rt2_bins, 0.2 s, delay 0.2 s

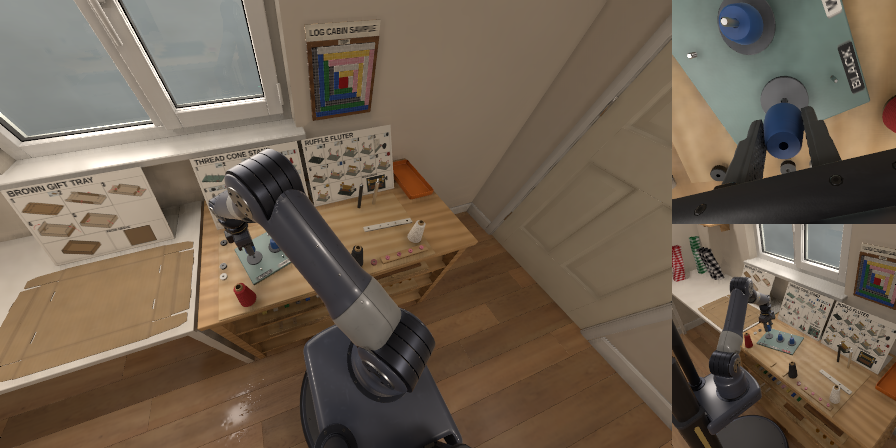R 528 294 849, 1 0 -100, -98 -18 -1, 34. Base. Camera 13 131 1533, 60 -19 -78, -31 -95 0

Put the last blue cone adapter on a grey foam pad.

0 128 128 113 128 128 128 195 128 128 128
